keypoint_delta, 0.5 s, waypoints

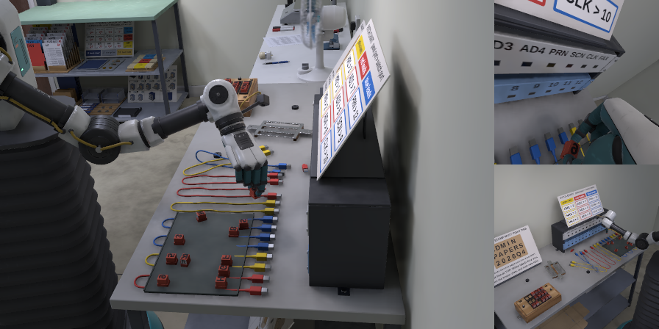R -22 607 991, 0 100 0, 51 0 -86, 7, tips 15 31 124, 15 61 125, 7 44 63, -10 42 56, -22 41 51. Base. Camera 1570, -3 48 88, 100 7 0

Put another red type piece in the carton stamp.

R499500499504500495498500506t501508498i501493498m500500500r500501500l500501499 B503509517
